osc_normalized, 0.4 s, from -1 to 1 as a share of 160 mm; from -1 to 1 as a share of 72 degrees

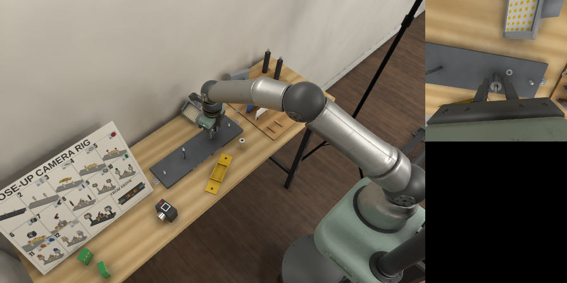R 643 166 53, 0 0 -100, 26 -96 0, 31. Base. Camera 85 679 1060, 42 -39 -82, -67 -74 1

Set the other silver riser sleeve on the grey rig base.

[-0.009, -0.004, 0.198, 0.000, 0.000, 0.000, 0.43, 0.000, 0.000, 0.000]
